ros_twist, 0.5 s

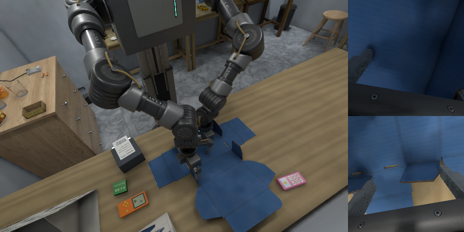R 572 -122 78, 3 0 -100, 100 4 3, 110. L 471 -7 15, 3 -17 -98, -100 -5 -2, 110. Base. Camera 849 -246 762, -62 21 -76, 43 89 -11

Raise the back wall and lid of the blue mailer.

right_twist: {linear: {x: -0.094, y: -0.003, z: 0.023}, angular: {x: 0.00, y: 0.01, z: 0.00}}
right_gripper: {position: 0.087}
left_twist: {linear: {x: 0.000, y: 0.000, z: 0.000}, angular: {x: 0.00, y: 0.00, z: 0.00}}
left_gripper: {position: 0.110}
cmd_vel: {linear: {x: 0.000, y: 0.000}, angular: {z: 0.000}}
